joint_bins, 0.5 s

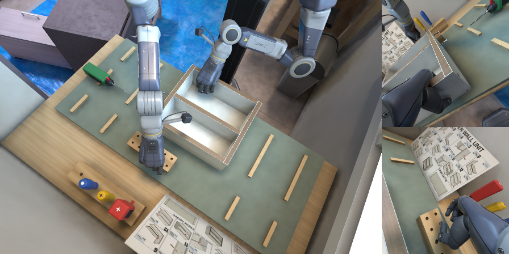R joints -4 73 -93 28 83 -36 4, 688 46 94, 0 0 -100, 86 51 0, 10, tips 17 29 107, 18 65 108, 6 44 74, -10 40 66, -21 39 60. L joints 56 17 -118 112 -15 -88 61, 331 26 65, -5 0 -100, -100 5 5, 10, tips 14 -32 124, 16 -57 125, 3 -58 125, -14 -57 122, -29 -56 109. Torso joints 682. Base. Camera 798 170 840, -34 -12 -93, -49 87 7

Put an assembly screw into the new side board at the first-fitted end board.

121 119 136 111 132 135 110 27 128 128 128 128 128 128 128 128 128 128 128 128 128 128 128 128 128 128 128 128 128 128 0 128 128 128 128 128 128 128 128 128 128 128 128 128 128 128 128 128 128 128
